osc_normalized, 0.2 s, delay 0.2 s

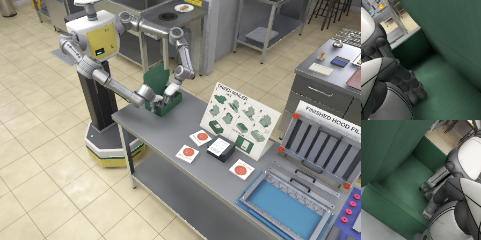R 655 -26 33, 6 -6 -100, -7 99 -7, 2, tips 17 33 120, 21 54 117, 7 49 63, -11 46 60. L 635 102 18, -7 0 -100, 0 100 0, 42, tips 14 -20 133, 24 -78 135, 6 -79 134, -11 -82 131. Base. Camera 1723 -945 1245, -50 54 -68, 73 68 -1

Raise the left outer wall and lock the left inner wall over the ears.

[0.000, 0.000, 0.000, 0.000, 0.000, 0.000, 0.99, 0.000, 0.000, 0.000, 0.000, 0.000, 0.000, 0.000, 0.000, 0.000, 0.000, 0.000, 0.000, 0.000, 0.000, 0.000, 0.000, 0.000, 0.000, 0.48, 0.000, 0.000, 0.000, 0.000, 0.000, 0.000, 0.000, 0.000, 0.000, 0.000, 0.000, 0.000, 0.000, 0.000, 0.000]
